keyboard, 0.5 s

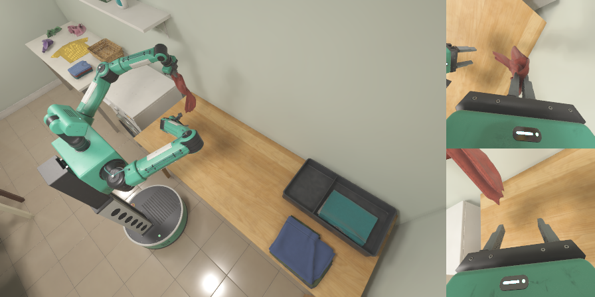R -394 1177 984, 29 71 64, 71 29 -64, 73. L -381 884 1145, 12 95 28, 38 -31 87, 7. Base. Camera 1415, -7 84 53, 100 8 0

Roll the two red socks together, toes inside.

R> d3 r27 w30 i3 q7 l12 z3 L> d8 f1 w9 q3
